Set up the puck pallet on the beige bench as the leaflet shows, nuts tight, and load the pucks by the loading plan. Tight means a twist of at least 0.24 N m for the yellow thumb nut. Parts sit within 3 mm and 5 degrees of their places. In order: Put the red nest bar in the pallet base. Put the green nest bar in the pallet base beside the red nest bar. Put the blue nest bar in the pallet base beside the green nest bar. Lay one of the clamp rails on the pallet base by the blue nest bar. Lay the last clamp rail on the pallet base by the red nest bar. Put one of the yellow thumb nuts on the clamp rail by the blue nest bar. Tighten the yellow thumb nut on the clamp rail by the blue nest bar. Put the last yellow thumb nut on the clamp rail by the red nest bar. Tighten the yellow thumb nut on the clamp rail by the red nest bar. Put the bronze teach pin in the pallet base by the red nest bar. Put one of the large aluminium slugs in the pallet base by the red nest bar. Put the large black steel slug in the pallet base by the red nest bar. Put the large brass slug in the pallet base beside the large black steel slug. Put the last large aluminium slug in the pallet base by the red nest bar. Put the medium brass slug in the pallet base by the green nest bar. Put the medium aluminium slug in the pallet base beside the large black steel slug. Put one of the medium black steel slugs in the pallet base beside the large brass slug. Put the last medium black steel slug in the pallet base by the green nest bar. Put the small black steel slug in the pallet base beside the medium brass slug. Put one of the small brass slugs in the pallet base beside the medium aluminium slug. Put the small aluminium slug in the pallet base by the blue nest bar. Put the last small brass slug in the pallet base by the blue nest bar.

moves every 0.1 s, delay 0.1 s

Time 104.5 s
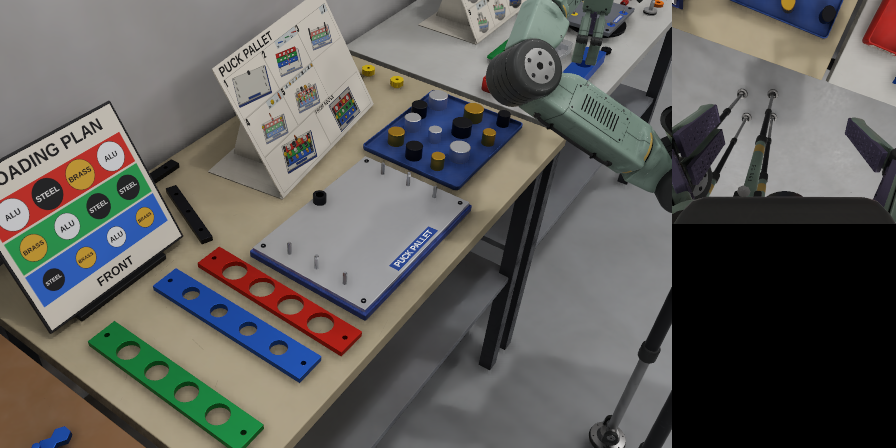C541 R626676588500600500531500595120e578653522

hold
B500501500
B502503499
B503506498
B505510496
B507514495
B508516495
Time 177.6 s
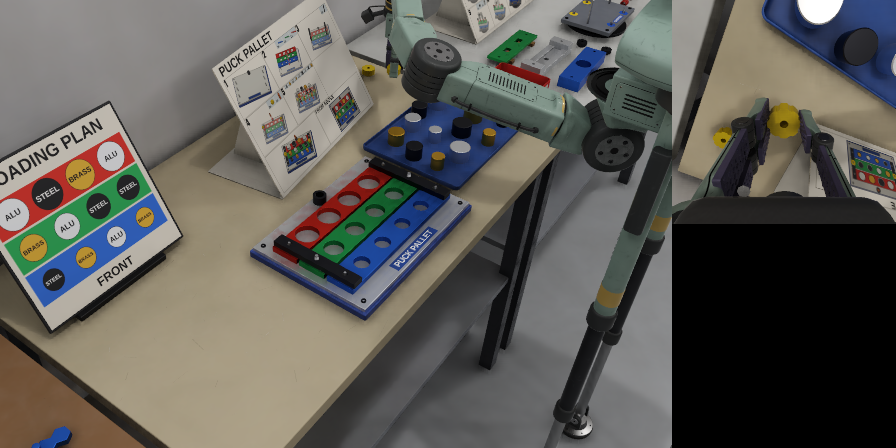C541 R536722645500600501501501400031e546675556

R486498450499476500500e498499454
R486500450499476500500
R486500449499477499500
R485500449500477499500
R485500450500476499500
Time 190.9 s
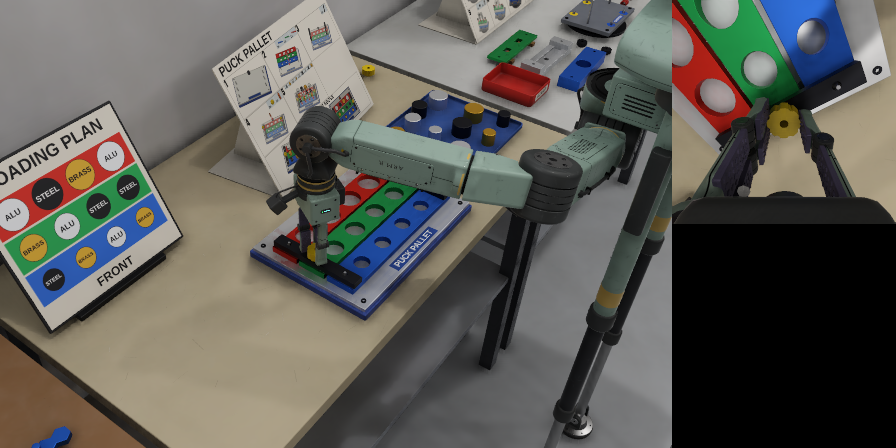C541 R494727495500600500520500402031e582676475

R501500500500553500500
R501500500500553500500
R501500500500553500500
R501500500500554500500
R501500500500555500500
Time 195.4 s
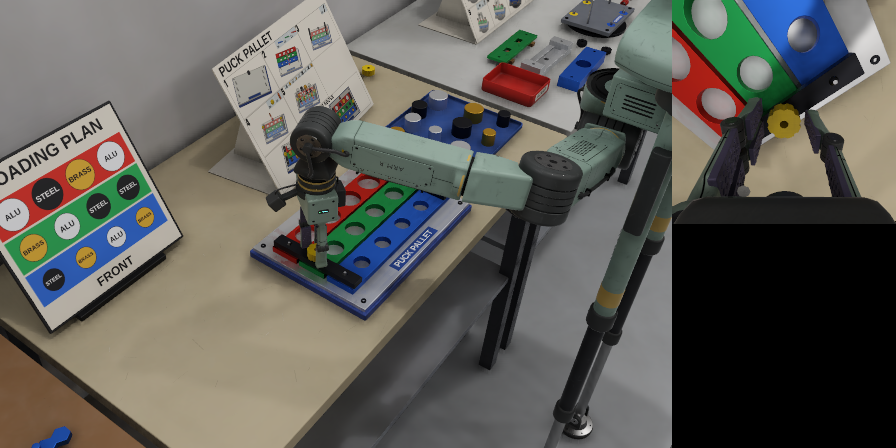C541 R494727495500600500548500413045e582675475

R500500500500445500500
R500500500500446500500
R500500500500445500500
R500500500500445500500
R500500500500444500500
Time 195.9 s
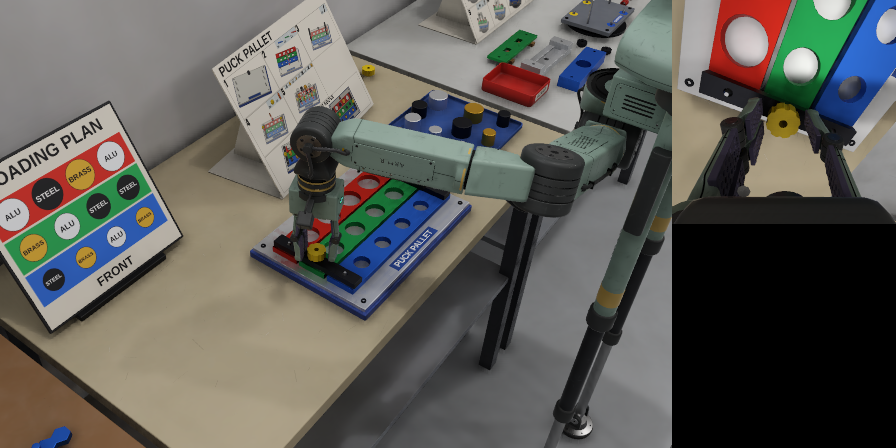C541 R494727495500600500600500507045e582672476

R500500500500445500500
R500500500500454500500
R500500500500463500500
R500500500500480500500
hold
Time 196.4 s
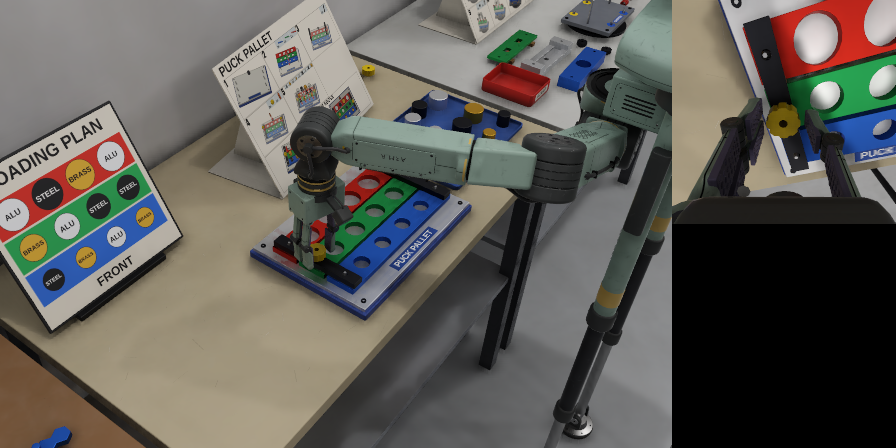C541 R494727495500600500576500565045e583668478

R500500500
hold
R500500500500500500476
hold
hold
hold
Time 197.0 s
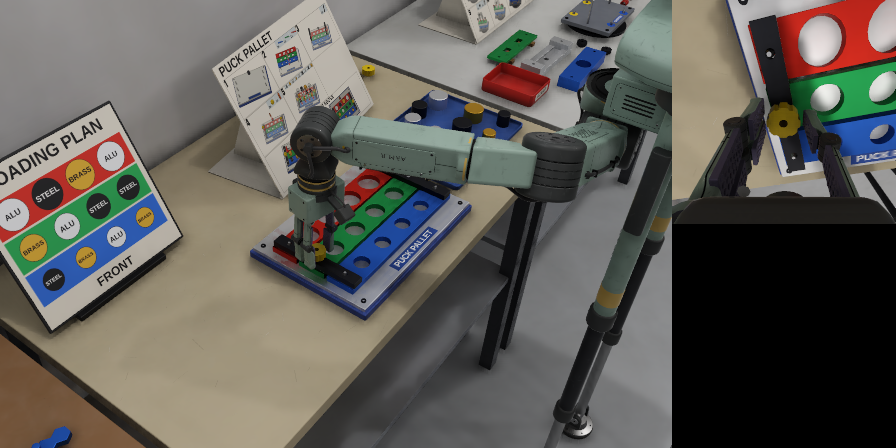C541 R494727495500600500575500566034e583668478

hold
hold
hold
hold
R501500500500502500500
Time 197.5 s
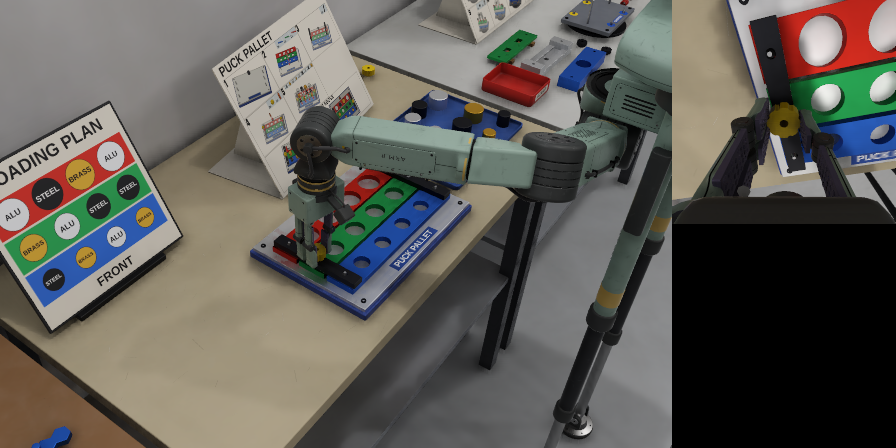C541 R494727494500600500575500566031e583668478

R501500500500514500500
R501500500500528500500
R501500500500542500500
R501500501500552499500
R501500501500555499500
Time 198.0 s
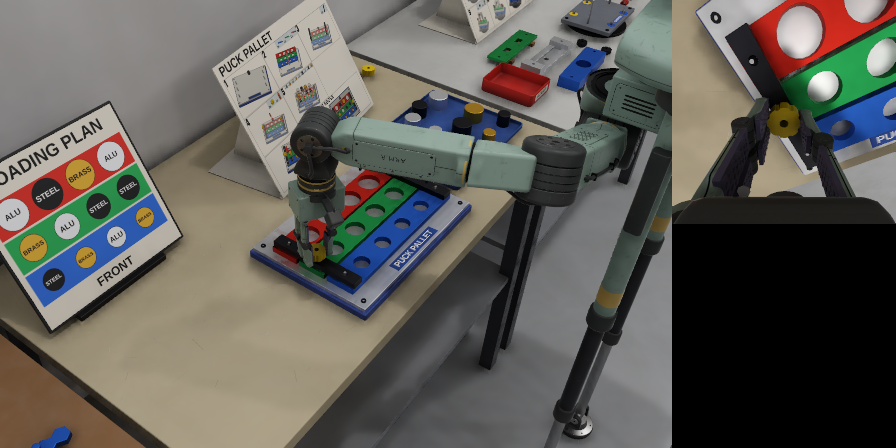C541 R494727494500600500597500524031e582670477

R501500500500556500500
R501500500500556499500
R501500500500556499500
R501500501500557500500
R501500500500557499500
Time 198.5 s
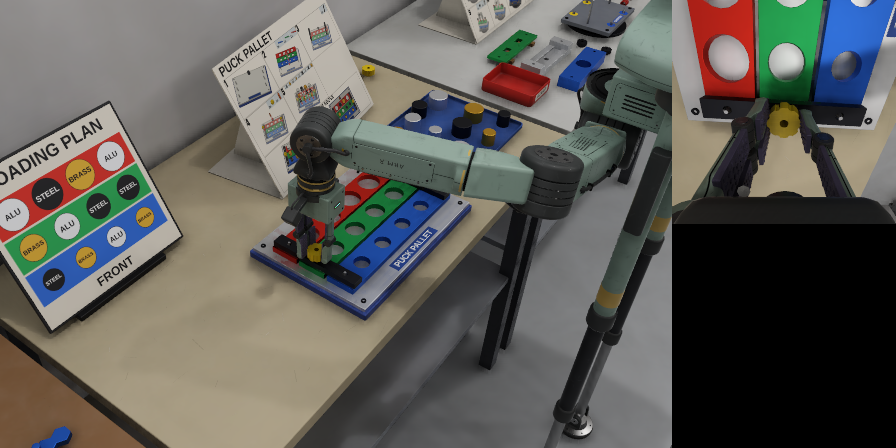C541 R494727494500600500570500429031e582675475

R501500500500556499500
R501500500500556499500
R501500500500556499500
R501500500500556499500
R501500500500556499500
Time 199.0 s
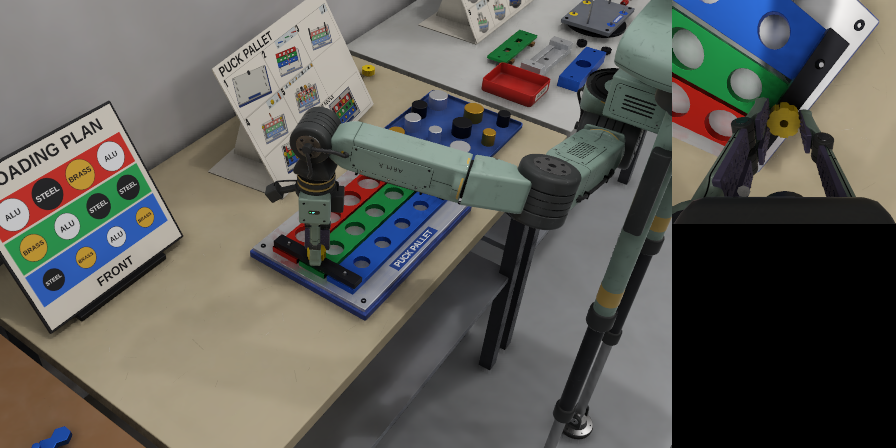C541 R494727495500600500473500404031e581678475

R501500500500556500500
R501500500500555500500
R501500500500556500500
R501500500500556500500
R501500500500556500500
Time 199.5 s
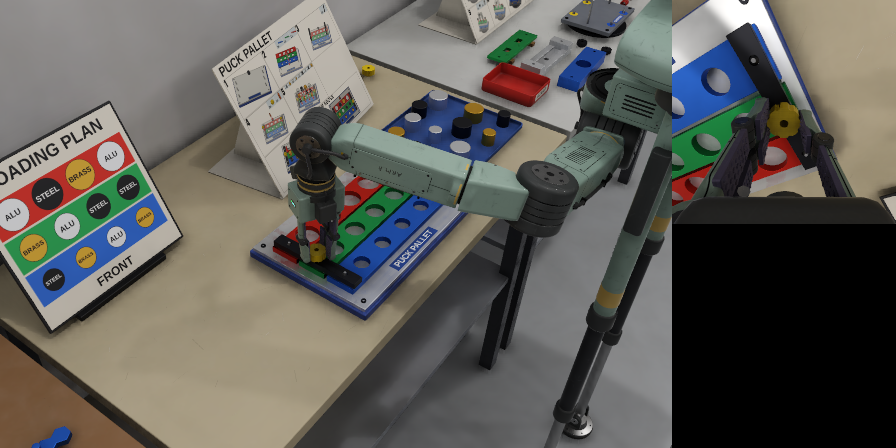C541 R494727495500600500403500475031e581681474

R501500500500555500500
R501500500500555500500
R501500500500555500500
R501500500500556500500
R501500500500555500500
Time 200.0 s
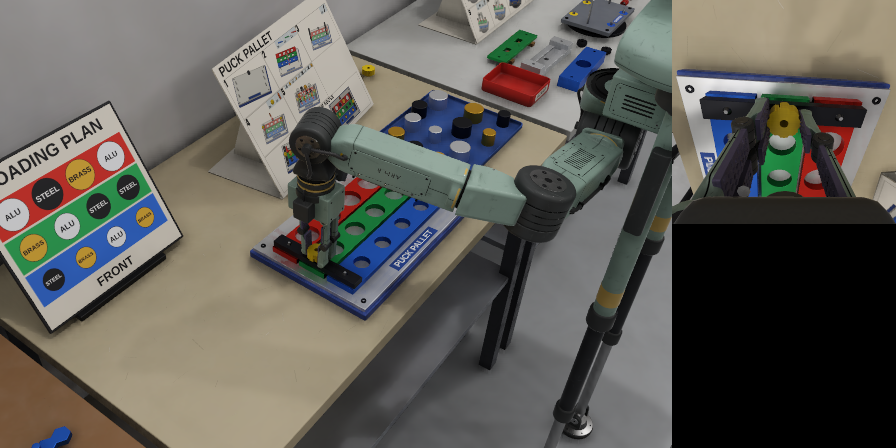C541 R494727495500600500429500570031e580684474

R501500500500555500500
R500500500500547500500
R500500500500536500500
R500500500500521500500
hold
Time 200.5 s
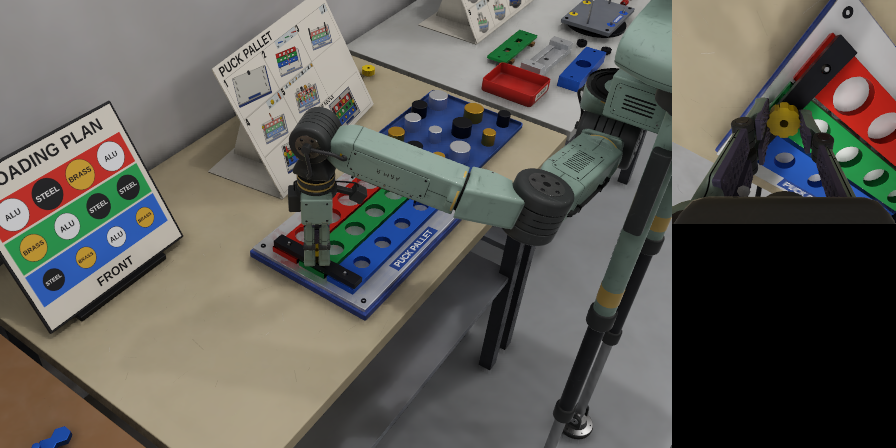C541 R494727495500600500505500600031e580685474

hold
hold
R501500500500500500514
hold
R500500500
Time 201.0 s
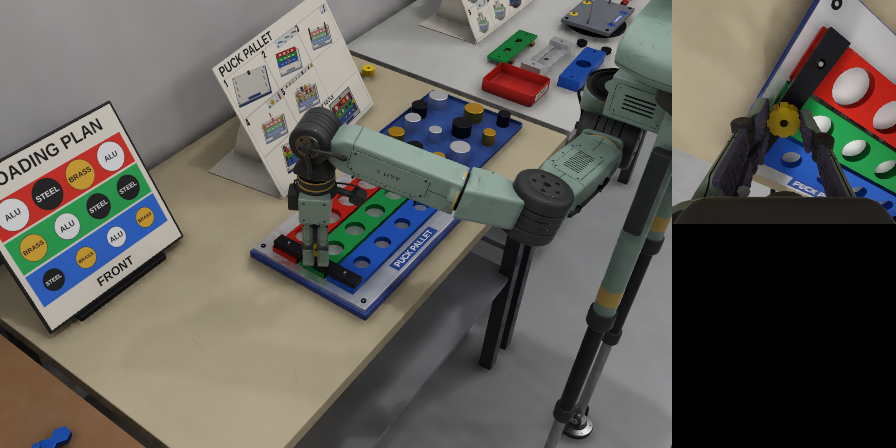C541 R494728494500600500507500600037e580685474

hold
hold
hold
R500500500500492500500
R500500500500479500500
R500500500500465500500
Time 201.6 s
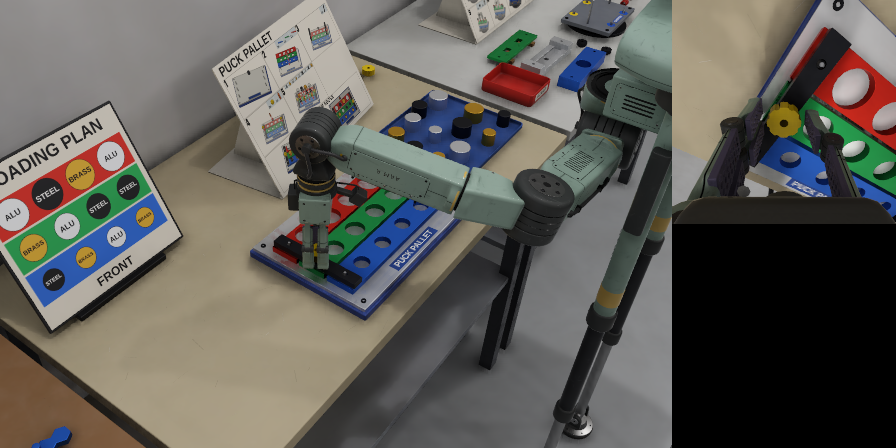C541 R494728495500600500493500600045e580685474

R500500500500453500500
R500500500500447500500
R500500500500445500500e502500499
R500500500500444500500
R500500500500444500500
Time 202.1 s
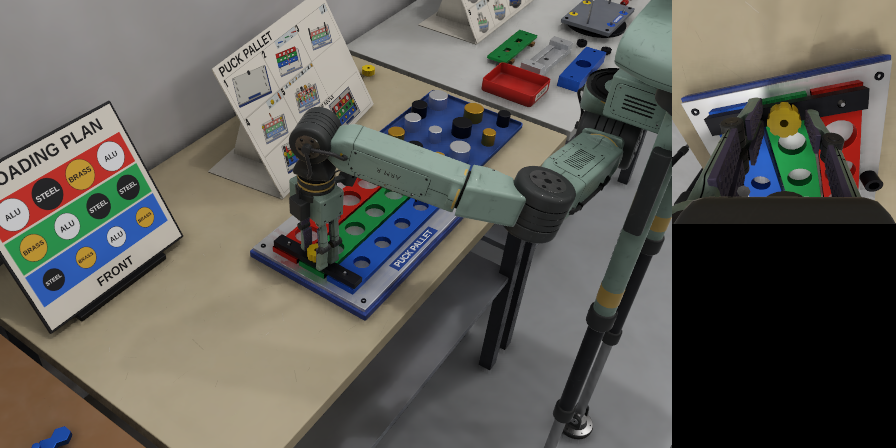C541 R494727495500600500420500560045e580683474

R500500500499444500500
R500500500500444500500
R500499500500445500500
R500499499500445500500
R500500500500444500500
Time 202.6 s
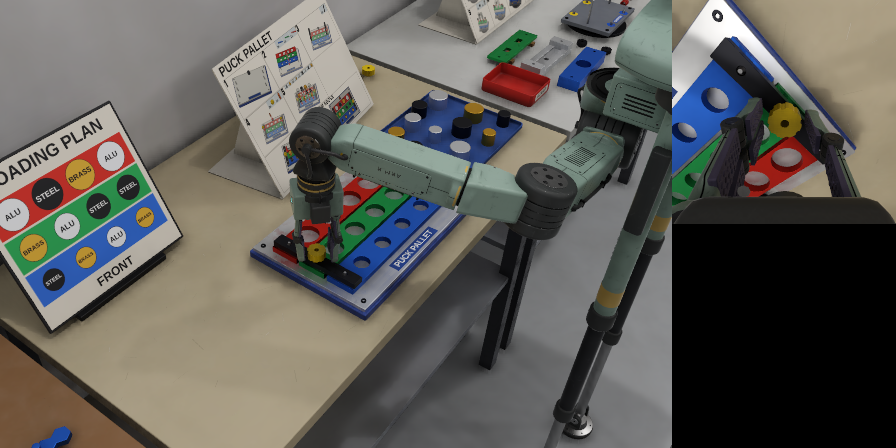C541 R494727495500600500408500461045e581681474

R500501500500445500500
R500500500500444500500
R500499500500444500500
R500500500500445500500
R500500500500445500500
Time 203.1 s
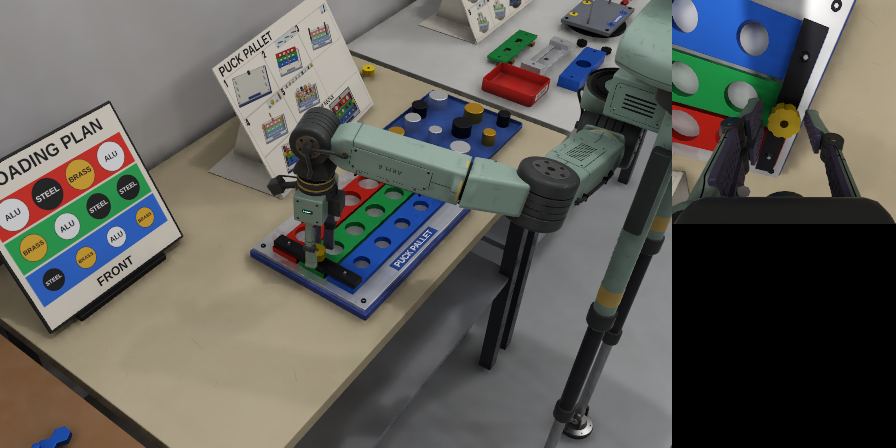C541 R494727495500600500487500401045e581678475

R500500500499444500500
R500500500499444500500
R500500500500445500500e500497501
R500500500500445500500
R500500500500445500500
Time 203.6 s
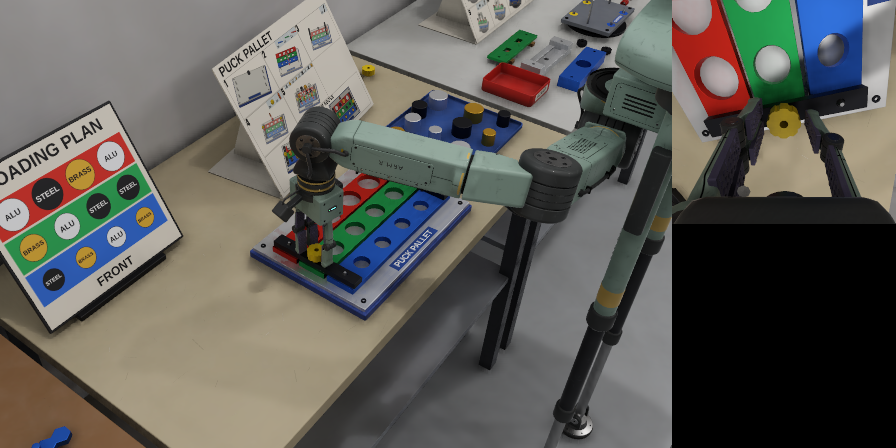C541 R494728495500600500579500439045e582675475

R500499500500444500500
R500500500500443500500
R500500500500445500500
R500500500500450500500
R501500500500459500500
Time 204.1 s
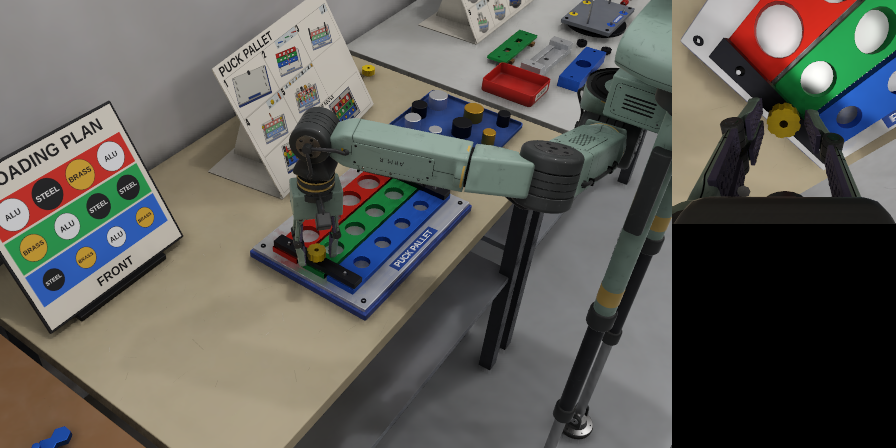C541 R494728495501600500593500536045e582670477

R500500500500472500500
R500500500500487500500
hold
hold
R500500500500500500476
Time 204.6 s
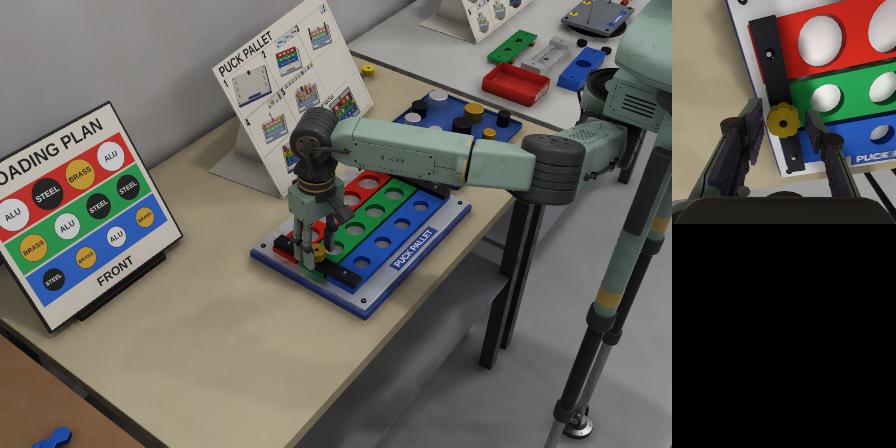C541 R494727495500600500575500566045e582669477

hold
hold
hold
hold
hold
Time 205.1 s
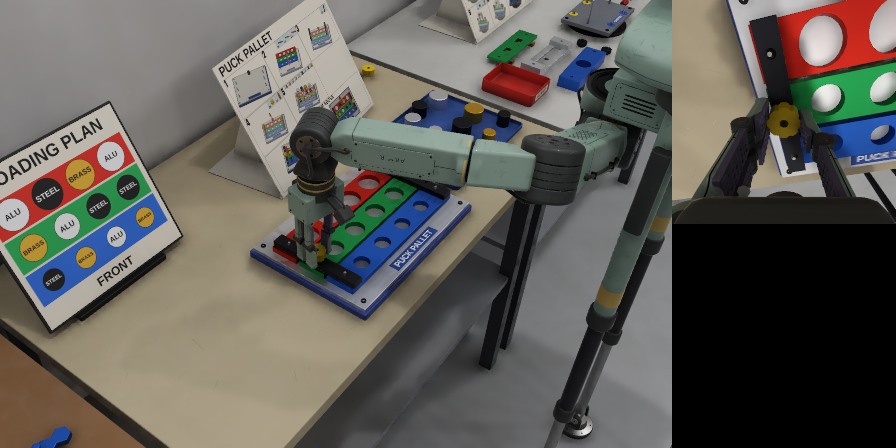C541 R494728494500600500575500566031e582669477

hold
hold
R501500500500503500500
R501500500500514500500
R501500500500528500500
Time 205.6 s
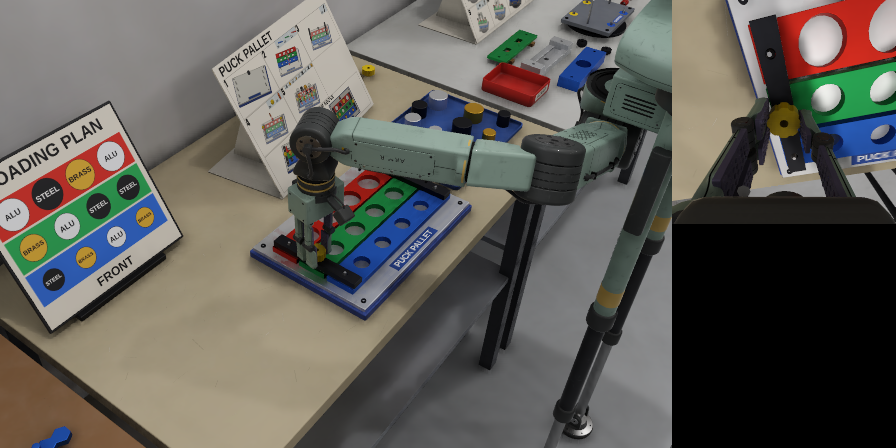C541 R494728494500600500578500563031e582669477

R501500500500542500500
R501500501500551500500
R501500500500555500500
R501500500500556500500
R501500500500556500500
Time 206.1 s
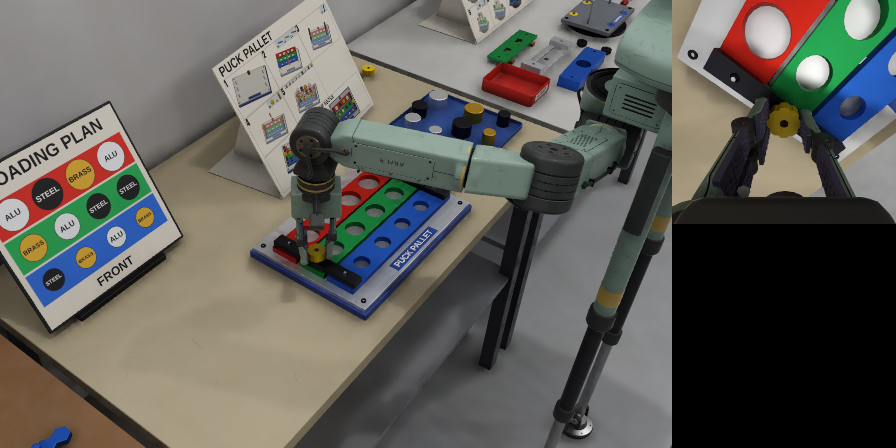C541 R494728494500600500599500483031e582673476

R501500500500557500500
R501500500500557500500
R501500500500556500500
R501500500500557500500
R501500500500556499500
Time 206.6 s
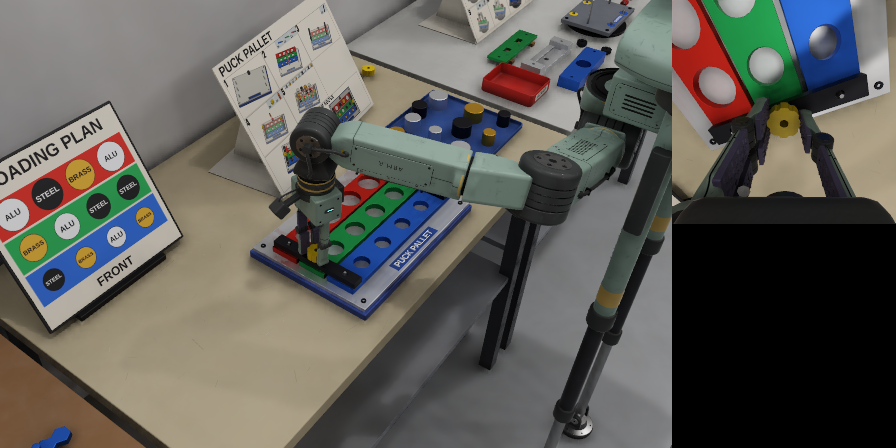C541 R494728495500600500535500406031e582677475

R501500500500557499500
R501500500500556499500
R501500500500555499500
R501500500500556499500
R501500500500555499500
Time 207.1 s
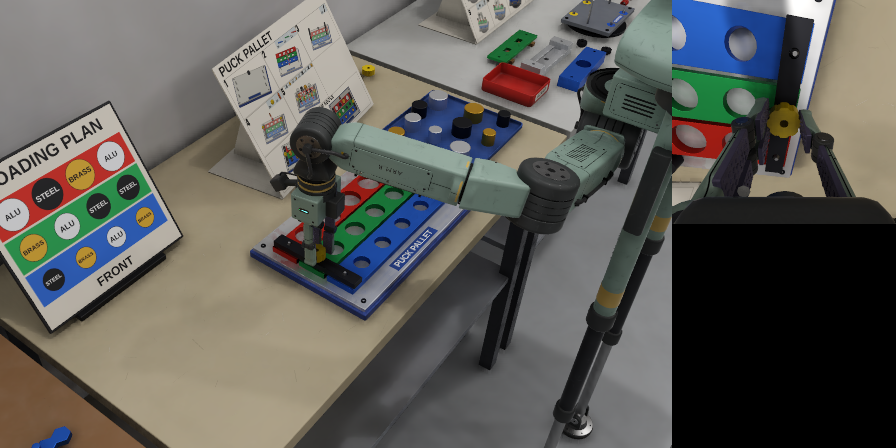C541 R494728495500600500437500423031e581680474

R501500500500556499500
R501500500500556499500
R501500500500556499500
R501500500500556500500
R501500500500557500500
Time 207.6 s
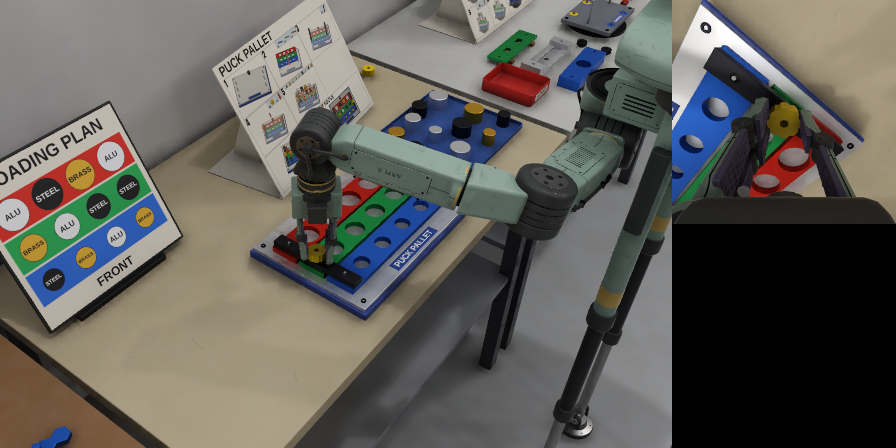C541 R494728495500600500401500515031e581683474

R501500500500557500500
R501500500500556500500
R501500500500556500500
R500500500500554500500
R500500500500547500500
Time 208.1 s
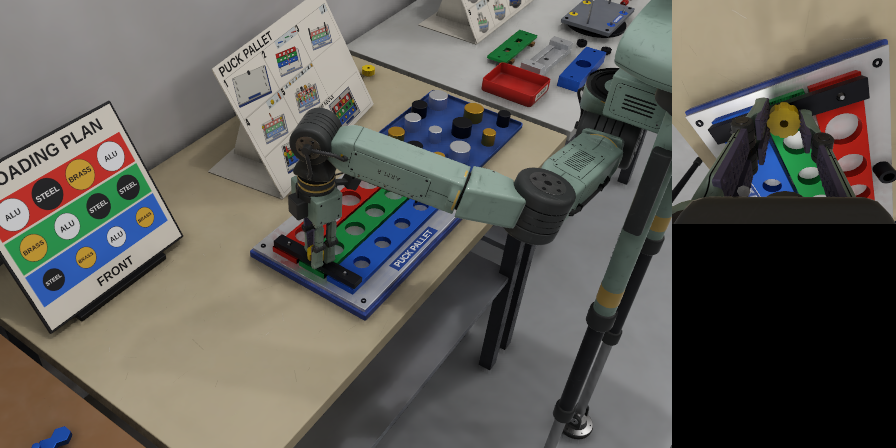C541 R494728495500600500464500593031e580685474

R500500500500536500500
R501500500500520500500
R501500500500507500500
hold
R500500500500500500500
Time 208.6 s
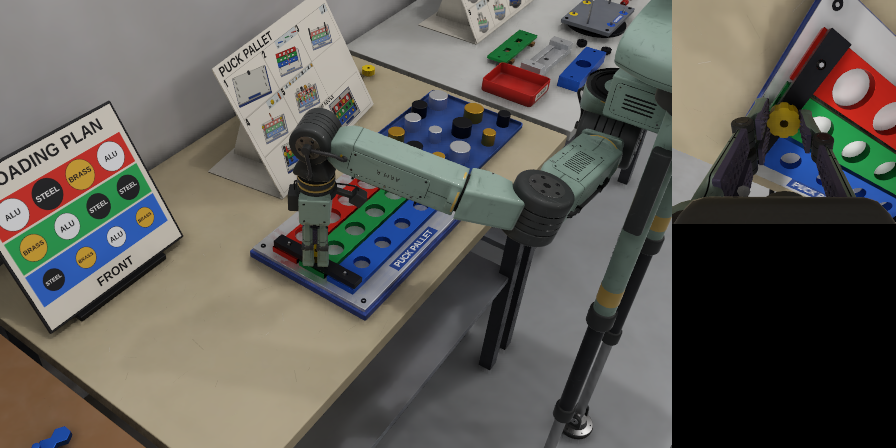C541 R494728495500600500507500600031e580685474

hold
R500500500500500500514
hold
hold
hold
hold
